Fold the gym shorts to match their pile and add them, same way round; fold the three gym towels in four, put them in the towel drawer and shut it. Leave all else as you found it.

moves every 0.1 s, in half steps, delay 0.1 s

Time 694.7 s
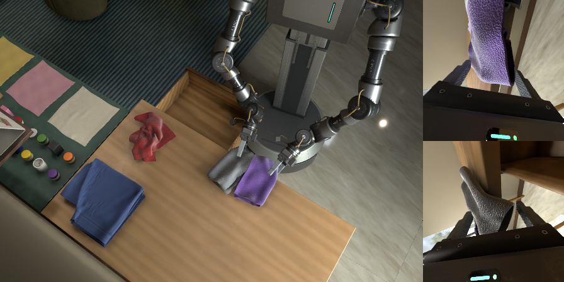C563 R520923445465538414511592536094e502857535 L554922422435538434528593525095e643849465

R501476497505500496500 L497478499503500497500
R499462498507500495490 L498468501505500496487
R500456500507500495500 L499460498507500495500
R499458498507500495488 L499460498507500495488
R499468498507500495500 L499470498507500495500
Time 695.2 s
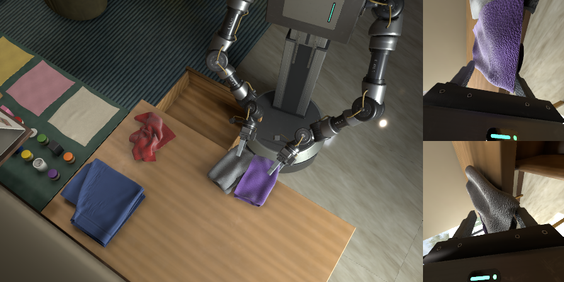C563 R520915445467543416515590541072e494853534 L553915421436543436531591529072e647842458

R498478494507500495493 L499480496507500495493
R495494491 L497492493
R493502488 L494502489502500499500
L493504494
Le494494496
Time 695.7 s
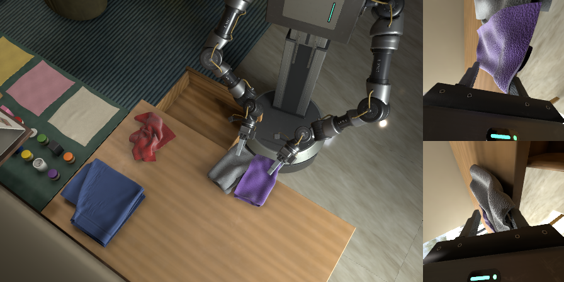C563 R519912443468547418517588544060e491851533 L553912419437546438533589533060e647840456

R500500500
hold
hold
R501504502500500500490 L501504502500500500490
R501508504500500500480 L503510503500500500480
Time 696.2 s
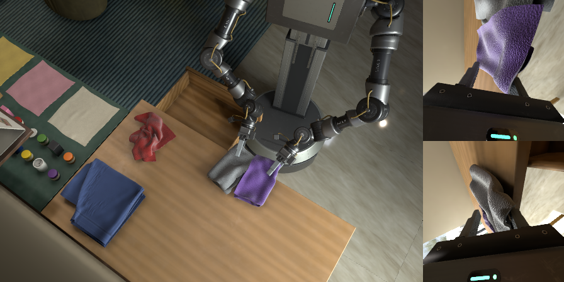C563 R519912443468547418517588544059e491851534 L552912420437546438533589533057e647839456

R504510505 L504512505
R502510506500500500486 L504510505500500500487
R503510507 L504510505
R500510506500500500490e501500497 L506510504500500500492
R502510506500500500490 L503510503
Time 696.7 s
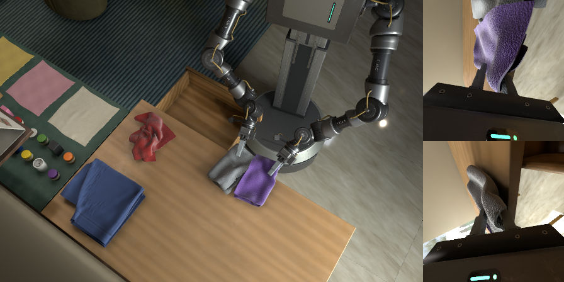C563 R520915444468547418517588544024e493852534 L553915421437547438533589533023e647841457

R501508504501500502494 L503508503500500500493
R502510506 L503508503
R501508504500500500490 L503508503500500500493
R501508504500500500491 L501508504
R501506504 L501506504
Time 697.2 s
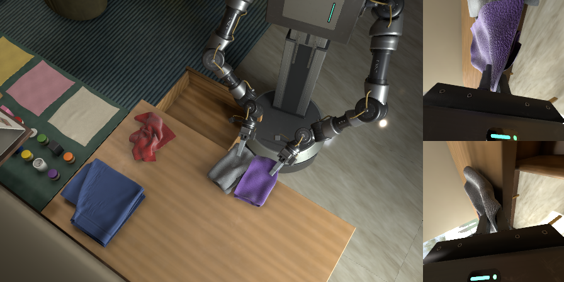C563 R520917445468547418517588544012e494853534 L554917422437546438533589533011e647842458

hold
hold
R500500500500500500494 L500500500500500500494
L500500500500500500494
L500500500500500500495
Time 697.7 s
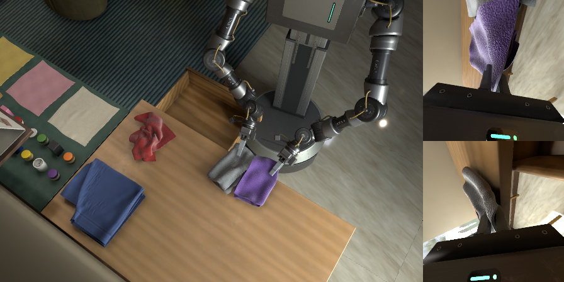C563 R520918445468547418517588544011e494853534 L555917422437546438532589533010e647843459

L500500500500500500495
L500500500499500498495
hold
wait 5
Re502506510
Re508520527
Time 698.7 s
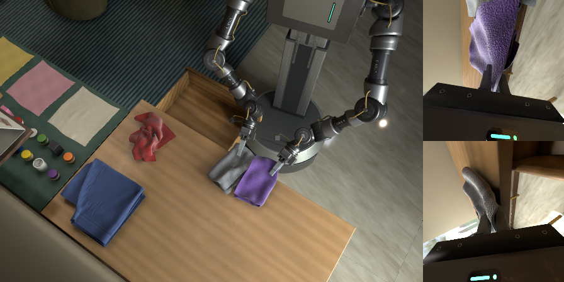C563 R520918445468547418517588544011e494854535 L554917422437547438533588533010e647843459

Re516532541
R501500502e522536545
Re526534546
Re530534544
Re533532543
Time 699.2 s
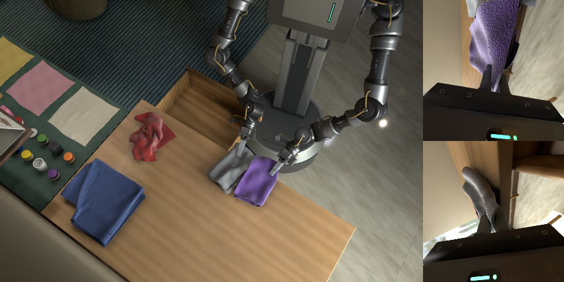C563 R520918445468547418517588544011e500862546 L555917422437547437533588533010e647843459

Re537530541
R500500500e539528541
Re543528539
Re546524536
R500496500e539518530 L500496500502500499500
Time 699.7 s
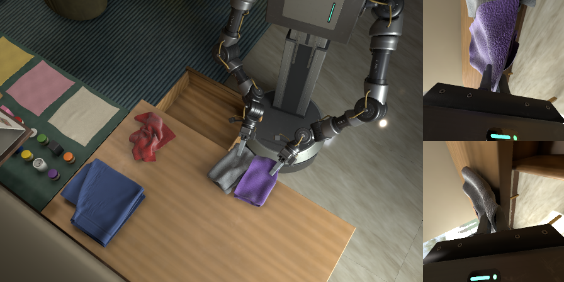C563 R520918445468547418517588544011e511870556 L554917422437547438533588533010e647843458

R500488500504500499500e517508517 L500490500504500499500
R499478498507498497500e496500506 L500478500505500496500
R496466495509498495500e482494498 L499466498509502495500
R495458493512500491500 L498458494512502491500
R495452491515500490500 L496452495515500490500
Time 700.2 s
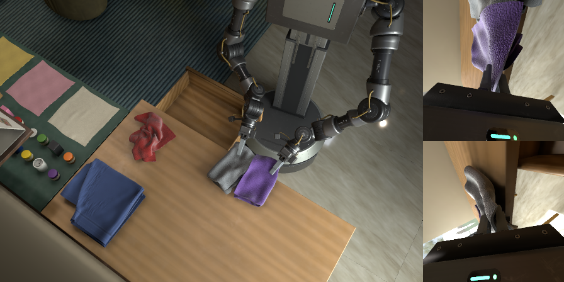C563 R520912445470552420520586548011e511870558 L554912421438551440535586537010e650837454

R494448489517500489500 L495448493518500487500
R493448488519500488500 L495448491518500487500
R491448488521500488500 L493446488521500488500e501450470
R491446488521500488500 L493446488521500488500e492450473
R491446488519500488500 L492448486520500486500e484452476
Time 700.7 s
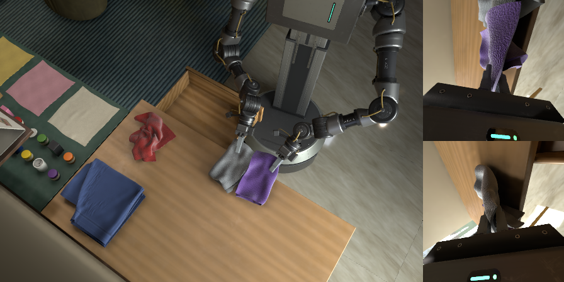C563 R518899442476567429528574561011e508868553 L553899419444566449543575549009e652825446

R493446488521500488500 L493448488520500486500e475454480
R492448490521500488500 L494448489522500485500
R491448488520500486500 L493448488522500485500
R491448488520500486500 L493448488522500485500
R494446489521500488500 L494448489520500486500
